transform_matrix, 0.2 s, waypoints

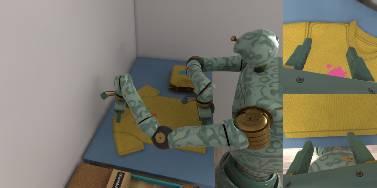R 295 98 876, -10 -2 -100, 38 -92 -2, 62. L 685 216 879, 19 4 -98, 38 -92 3, 63. Base. Camera 234 827 1614, 36 -69 -63, -90 -44 -3
right matrix: 0.919 0.382 -0.098 0.295 0.382 -0.924 -0.018 0.098 -0.098 -0.021 -0.995 0.876; gripper: 0.062
left matrix: 0.905 0.382 0.190 0.685 0.381 -0.924 0.042 0.216 0.192 0.035 -0.981 0.879; gripper: 0.063
base: 0.000 0.000 0.000

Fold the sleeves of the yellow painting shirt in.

right matrix: 0.949 0.300 -0.095 0.289 0.300 -0.954 -0.017 0.114 -0.096 -0.013 -0.995 0.869
left matrix: 0.932 0.299 0.202 0.691 0.297 -0.954 0.041 0.218 0.205 0.022 -0.978 0.871
